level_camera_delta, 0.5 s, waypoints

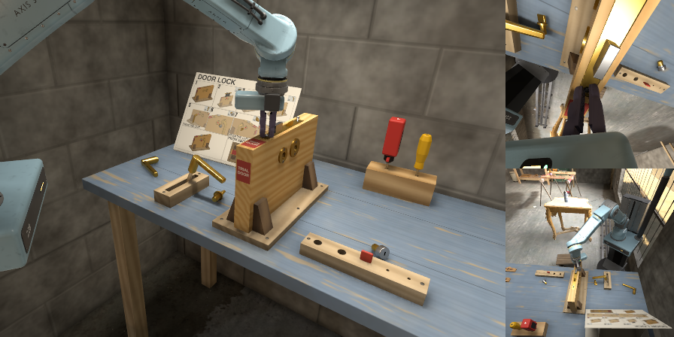R 48 249 738, 0 100 1, 100 0 2, 7. Base. Camera 486, 2 42 91, 100 -5 0

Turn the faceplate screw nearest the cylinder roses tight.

R498501497500619501493 B500500500
